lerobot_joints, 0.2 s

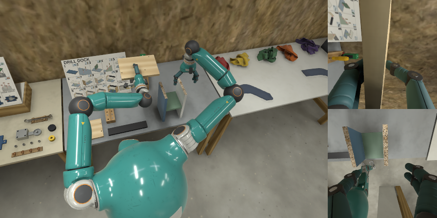R joints 55 105 -23 101 -69 110 -54, 337 -469 358, -1 0 -100, -26 -97 0, 101, tips 0 -60 145, 12 58 147, -12 58 147. L joints 127 9 -92 90 -156 85 112, 504 -234 427, 97 -26 0, 0 -1 100, 9, tips 0 13 144, 12 -13 146, -12 -13 146. Torso joints 484. Base. Camera -278 125 1235, 47 -35 -81, -53 -85 7
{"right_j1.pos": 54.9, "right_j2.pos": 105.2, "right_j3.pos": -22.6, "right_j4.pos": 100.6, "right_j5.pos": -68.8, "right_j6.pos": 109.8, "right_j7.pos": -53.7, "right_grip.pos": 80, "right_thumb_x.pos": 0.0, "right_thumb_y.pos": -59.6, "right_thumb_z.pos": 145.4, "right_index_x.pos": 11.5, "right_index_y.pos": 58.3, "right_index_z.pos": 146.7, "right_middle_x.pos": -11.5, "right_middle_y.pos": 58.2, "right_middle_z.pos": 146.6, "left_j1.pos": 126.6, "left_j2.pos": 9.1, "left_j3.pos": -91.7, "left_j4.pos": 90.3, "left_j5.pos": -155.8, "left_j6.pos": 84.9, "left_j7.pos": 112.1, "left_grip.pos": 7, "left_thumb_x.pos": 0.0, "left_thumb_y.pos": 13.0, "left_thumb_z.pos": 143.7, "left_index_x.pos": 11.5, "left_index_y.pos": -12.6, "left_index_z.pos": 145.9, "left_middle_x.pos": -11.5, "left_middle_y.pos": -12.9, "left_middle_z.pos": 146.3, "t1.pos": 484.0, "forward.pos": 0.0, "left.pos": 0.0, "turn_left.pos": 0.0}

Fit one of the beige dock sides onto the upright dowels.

{"right_j1.pos": 55.1, "right_j2.pos": 104.9, "right_j3.pos": -22.6, "right_j4.pos": 100.6, "right_j5.pos": -69.0, "right_j6.pos": 110.0, "right_j7.pos": -53.5, "right_grip.pos": 80, "right_thumb_x.pos": 0.0, "right_thumb_y.pos": -60.1, "right_thumb_z.pos": 145.1, "right_index_x.pos": 11.5, "right_index_y.pos": 58.7, "right_index_z.pos": 146.6, "right_middle_x.pos": -11.5, "right_middle_y.pos": 58.6, "right_middle_z.pos": 146.5, "left_j1.pos": 126.5, "left_j2.pos": 9.3, "left_j3.pos": -91.6, "left_j4.pos": 90.4, "left_j5.pos": -155.9, "left_j6.pos": 84.8, "left_j7.pos": 112.1, "left_grip.pos": 0, "left_thumb_x.pos": 0.0, "left_thumb_y.pos": -23.1, "left_thumb_z.pos": 119.7, "left_index_x.pos": 11.5, "left_index_y.pos": 22.3, "left_index_z.pos": 123.9, "left_middle_x.pos": -11.5, "left_middle_y.pos": 24.0, "left_middle_z.pos": 122.4, "t1.pos": 484.1, "forward.pos": -18.0, "left.pos": -33.7, "turn_left.pos": 0.1}
